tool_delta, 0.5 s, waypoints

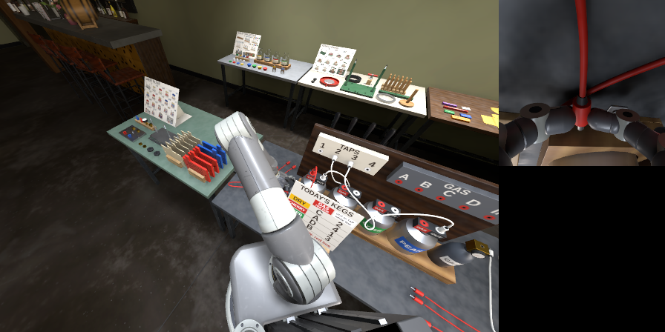R 227 889 523, 49 87 -9, 32 -9 94, 10, tips 0 -18 157, 30 114 165, 0 16 160, -30 95 176. Base. Camera 1669, 0 77 64, 100 0 0

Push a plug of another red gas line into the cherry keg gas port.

R502495509505499497509t500494500i500493505m500505500r500500500 B500500500
